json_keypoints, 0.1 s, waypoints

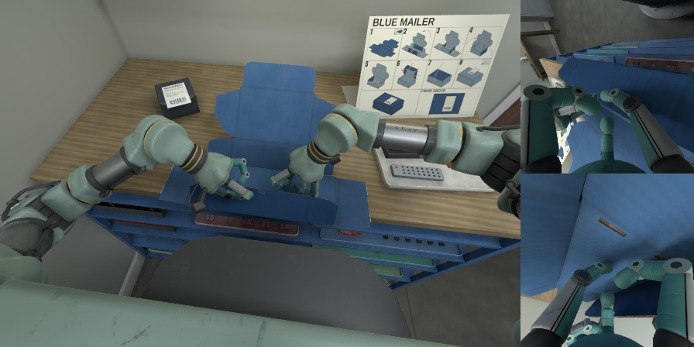R 444 -17 878, -5 38 -92, -100 -1 4, 10, tips 0 1 146, 17 9 108, -17 10 108. L 381 76 922, 0 -68 -74, -38 68 -63, 11, tips 0 -3 145, 16 -10 108, -16 -9 108. Base. Head 7 55. Camera 95 10 1430, 57 7 -82, 13 -99 0
{"right": {"points": [449.7, -62.9, 988.4, 459.3, -16.9, 876.9, 428.9, -17.3, 878.3], "thumb": [0.0, 1.2, 146.1], "index": [16.7, 9.2, 108.1], "middle": [-16.6, 9.9, 108.0]}, "left": {"points": [381.1, 157.4, 1010.7, 375.0, 86.8, 912.6, 387.0, 65.5, 932.2], "thumb": [0.0, -3.3, 144.8], "index": [16.4, -9.6, 108.3], "middle": [-16.1, -9.4, 108.0]}, "base": [0.0, 0.0, 0.000], "head": [0.128, 0.959]}

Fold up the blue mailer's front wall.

{"right": {"points": [447.9, -63.6, 982.5, 458.6, -17.7, 870.9, 425.9, -17.7, 872.6], "thumb": [0.0, -6.3, 149.9], "index": [16.8, 9.2, 108.0], "middle": [-16.7, 10.0, 107.9]}, "left": {"points": [389.5, 157.0, 1009.2, 383.4, 87.9, 910.0, 395.4, 65.8, 929.9], "thumb": [0.0, -4.8, 144.3], "index": [16.1, -9.2, 108.6], "middle": [-16.2, -9.6, 108.5]}, "base": [0.7, 0.8, 0.000], "head": [0.130, 0.958]}
